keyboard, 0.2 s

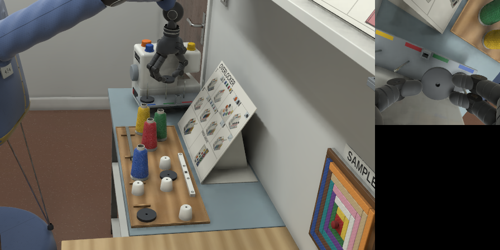R -21 746 1891, -2 100 4, -79 1 -62, 43, tips 0 -35 159, 15 31 160, -15 30 160. Base. Camera 905, 3 45 89, 100 -8 0

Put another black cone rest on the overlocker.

> a1 f6 w11 e1 x15
